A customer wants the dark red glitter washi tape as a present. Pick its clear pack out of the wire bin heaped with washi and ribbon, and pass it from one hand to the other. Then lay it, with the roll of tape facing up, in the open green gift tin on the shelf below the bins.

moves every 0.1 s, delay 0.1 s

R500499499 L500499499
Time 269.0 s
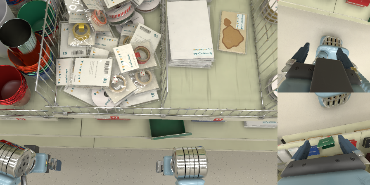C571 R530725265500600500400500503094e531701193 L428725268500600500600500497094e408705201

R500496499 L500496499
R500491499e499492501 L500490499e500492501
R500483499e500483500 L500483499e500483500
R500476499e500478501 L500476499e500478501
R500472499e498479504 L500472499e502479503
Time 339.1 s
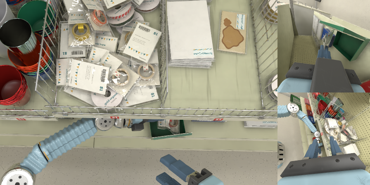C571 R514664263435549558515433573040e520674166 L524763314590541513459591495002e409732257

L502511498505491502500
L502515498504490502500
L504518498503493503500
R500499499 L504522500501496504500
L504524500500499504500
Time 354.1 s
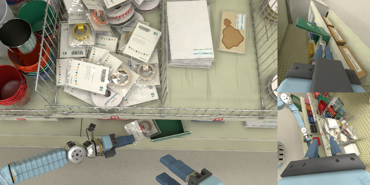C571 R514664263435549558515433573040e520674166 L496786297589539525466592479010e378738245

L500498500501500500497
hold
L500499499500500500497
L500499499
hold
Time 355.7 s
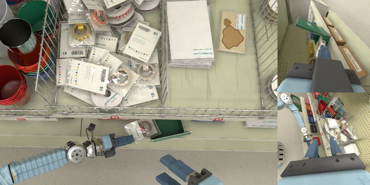C571 R514664263435549558515433573040e520674166 L496786297589539526466592479002e378738245

hold
hold
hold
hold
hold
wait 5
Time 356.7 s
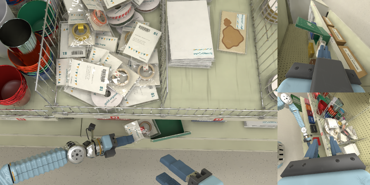C571 R514664263435549558515433573040e520674166 L496786297589539525466592479002e378738245

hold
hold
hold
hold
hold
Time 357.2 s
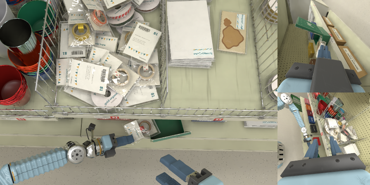C571 R514664263435549558515433573040e520674166 L496786297589539525466592479002e378738245

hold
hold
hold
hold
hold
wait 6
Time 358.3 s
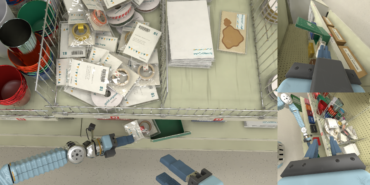C571 R514664263435549558515433573040e520674166 L496786297589539526466592479002e378738245

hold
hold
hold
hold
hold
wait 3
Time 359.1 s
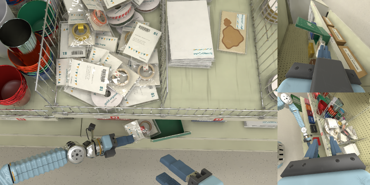C571 R514664263435549558515433573040e520674166 L496786297589539526466592479002e378738245

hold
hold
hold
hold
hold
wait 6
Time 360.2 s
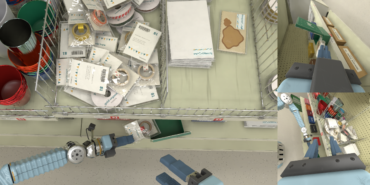C571 R514664263435549558515433573040e520674166 L496786297589539526466592479002e378738245

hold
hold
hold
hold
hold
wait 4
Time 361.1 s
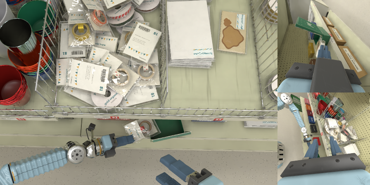C571 R514664263435549558515433573040e520674166 L496786297589539526466592479002e378738245

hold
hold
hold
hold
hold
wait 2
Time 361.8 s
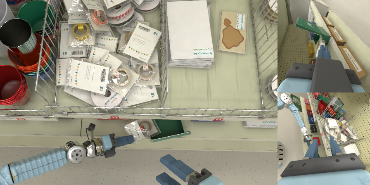C571 R514664263435549558515433573040e520674166 L496786297589539526466592479002e378738245

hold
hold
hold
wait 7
L504492501502504498500
L508486503503508496500
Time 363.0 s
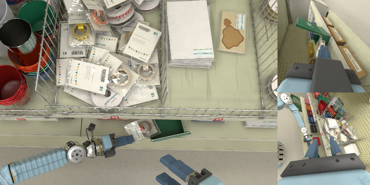C571 R514664263435549558515433573040e520674166 L496786297589539525466592480002e378739245

L511481505504511495500
L513477506505512494500
L515478507504511495500
L518481506503509497500e517518513
L522485505501506500500e521506513
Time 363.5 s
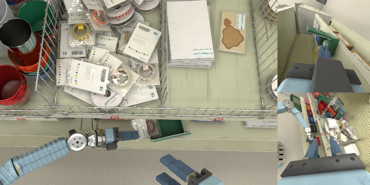C571 R514664263435549558515433573040e520674166 L503776301595529509471595492002e383751251

L524489505500503502500e524492512
L525490505500501504500e527481511
L525491505499500505500e527480509
L522493504499499505500
L518495502499499504500
